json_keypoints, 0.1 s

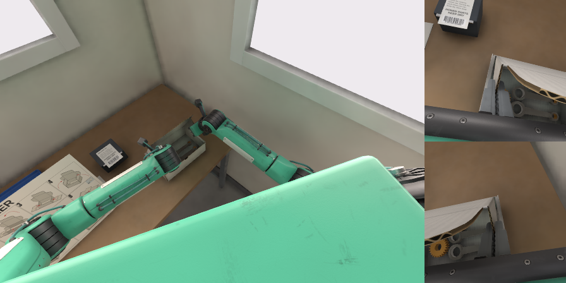R 659 -116 955, 58 27 -76, 41 -91 -1, 2. L 560 86 954, 58 30 -76, 49 -87 3, 2. Base. Camera 122 -23 1654, 52 -18 -84, -32 -95 0
{"right": {"points": [588.7, -148.9, 1046.7, 654.1, -105.8, 955.2, 663.4, -126.2, 954.9]}, "left": {"points": [491.1, 50.2, 1045.3, 566.0, 76.4, 954.5, 555.0, 96.0, 953.9]}, "base": [0.0, 0.0, 0.000]}

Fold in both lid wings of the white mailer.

{"right": {"points": [569.4, -158.3, 1019.5, 644.3, -109.5, 938.6, 654.1, -130.3, 938.4]}, "left": {"points": [471.6, 39.8, 1018.6, 556.3, 70.5, 938.5, 545.4, 90.8, 938.1]}}
